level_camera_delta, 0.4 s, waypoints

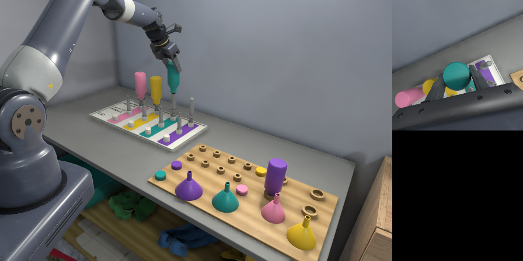R -81 309 1120, 34 86 37, 74 0 -67, 51. Base. Camera 1326, 2 47 88, 100 -4 0

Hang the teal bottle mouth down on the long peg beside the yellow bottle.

R498558500499500500498
